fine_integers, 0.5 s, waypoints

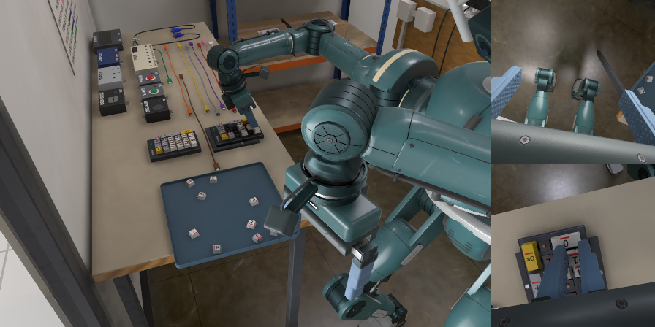R 237 -517 856, -33 10 -94, 25 97 1, 14. L 479 41 1047, 0 0 -100, 0 -100 0, 110. Base. Camera 714 264 1465, -38 -67 -64, -85 53 -4
23674,-51709,85647,-3517,-27770,-771,1386,47909,4115,104719,-31416,-23,-11,11000,0,0,0

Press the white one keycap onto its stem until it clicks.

23712,-51652,83317,-3388,-27789,-750,586,47911,4116,104716,-31416,-23,-10,11000,-12,-3,0
